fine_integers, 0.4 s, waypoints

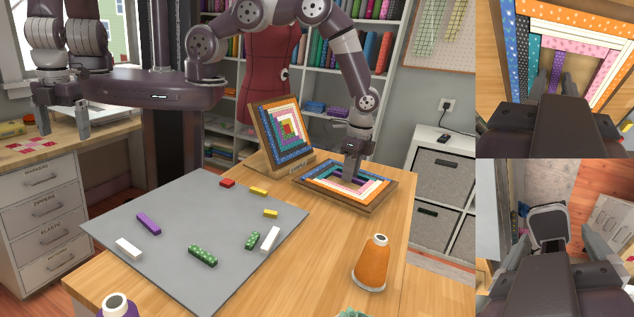R 332 -104 861, 0 0 -100, 0 -100 0, 94. L 132 639 737, 1 1 -100, 83 -56 0, 31. Base. Camera 967 407 1130, -90 -11 -41, -15 99 5
33158,-10381,86103,-31380,-3,-40,9400,13212,63857,73750,-27711,-14724,-177,3084,0,0,0

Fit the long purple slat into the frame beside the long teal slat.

33164,-10374,86103,-31381,-3,-52,9400,13452,63667,74221,-26107,-13858,1528,3084,9,-2,0
